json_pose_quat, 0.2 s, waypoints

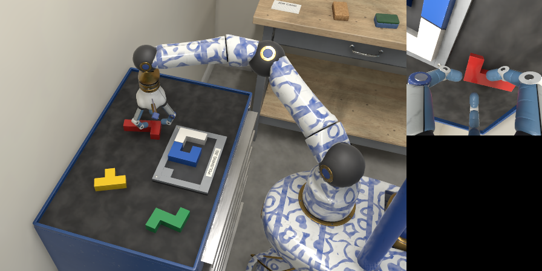R 623 -111 44, -1 -1 -100, 100 0 -1, 48, tips 0 -32 132, 28 16 133, -28 16 133. Base. Camera 215 746 1053, 18 -63 -75, -96 -29 1
{"arm": {"position": [0.623, -0.111, 0.044], "rotation": [0.001, 0.707, 0.707, -0.005], "gripper": 0.048, "thumb": [0.000, -0.032, 0.132], "index": [0.028, 0.016, 0.133], "middle": [-0.028, 0.016, 0.133]}, "base": [0.000, 0.000, 0.000]}

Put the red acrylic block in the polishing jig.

{"arm": {"position": [0.623, -0.111, 0.034], "thumb": [0.000, -0.031, 0.132], "middle": [-0.029, 0.016, 0.133]}}
